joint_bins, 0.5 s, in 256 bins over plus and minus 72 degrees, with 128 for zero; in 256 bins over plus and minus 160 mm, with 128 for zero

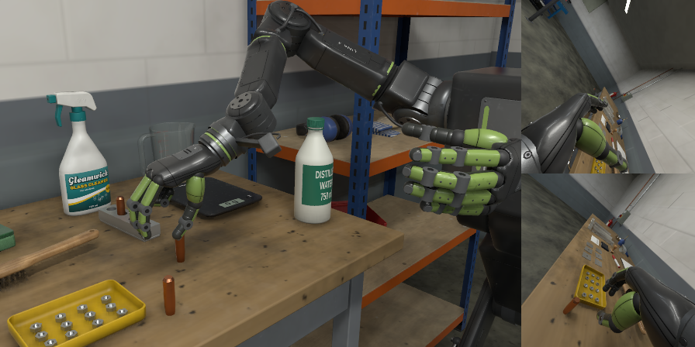R joints -45 133 30 106 -133 43 -85, 591 -327 115, 30 -8 -95, 92 -22 31, 36, tips 15 21 124, 24 73 125, 6 72 126, -10 40 66, -22 39 60. L joints 43 19 -43 136 -10 -73 140, 475 4 289, 56 -82 15, -83 -56 5, 96, tips 15 12 123, 21 -106 124, 4 -106 125, -13 -107 122, -28 -104 102. Torso joints 396. Camera 941 250 414, -66 -69 -30, -72 69 0

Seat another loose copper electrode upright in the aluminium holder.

119 136 133 127 122 130 139 96 128 128 128 128 128 128 128 128 128 128 128 128 128 128 128 128 128 128 128 128 128 128 255 128 128 128 128 128 128 128 128 128 128 128 128 128 128 128 128
